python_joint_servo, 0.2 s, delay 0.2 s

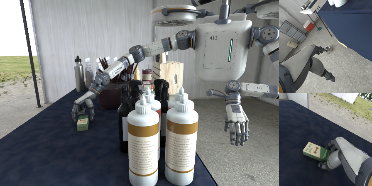R joints 43 71 -70 55 80 -21 48, 473 -559 763, 26 22 -94, 64 -77 0, 39, tips 15 9 124, 15 84 126, 6 43 72, -10 40 62, -22 40 57. L joints 11 37 -82 128 -21 -97 95, 242 82 712, 0 0 -100, -97 -24 0, 96, tips 15 12 123, 21 -106 124, 4 -106 125, -13 -107 122, -28 -104 102. Torso joints 537. Camera 1011 18 1079, -87 -43 -25, -45 89 -1
right.servo_j([0.746, 1.244, -1.215, 0.967, 1.395, -0.372, 0.839])
right.gripper.move(0.039)
right.move_thumb(0.015, 0.009, 0.124)
right.move_index(0.015, 0.084, 0.126)
right.move_middle(0.006, 0.043, 0.072)
right.move_ring(-0.010, 0.040, 0.062)
right.move_little(-0.022, 0.040, 0.057)
left.servo_j([0.187, 0.643, -1.431, 2.239, -0.373, -1.691, 1.657])
left.gripper.move(0.096)
left.move_thumb(0.015, 0.012, 0.123)
left.move_index(0.021, -0.106, 0.124)
left.move_middle(0.004, -0.106, 0.125)
left.move_ring(-0.013, -0.107, 0.122)
left.move_little(-0.028, -0.104, 0.102)
torso.move(0.537)

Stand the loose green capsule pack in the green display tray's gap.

right.servo_j([0.897, 1.160, -1.255, 0.998, 1.009, -0.642, 1.068])
right.gripper.move(0.041)
right.move_index(0.015, 0.085, 0.126)
right.move_middle(0.006, 0.044, 0.074)
right.move_ring(-0.010, 0.039, 0.066)
right.move_little(-0.022, 0.040, 0.059)
